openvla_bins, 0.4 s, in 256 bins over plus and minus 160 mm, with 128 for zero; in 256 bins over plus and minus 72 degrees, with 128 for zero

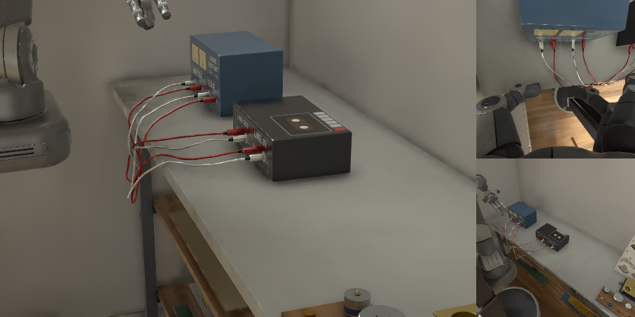R -219 -326 1956, 28 95 16, 22 10 -97, 50, tips 0 -38 160, 30 124 157, 0 36 162, -30 125 157. Base. Camera 571, -1 -94 -35

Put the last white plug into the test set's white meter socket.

done
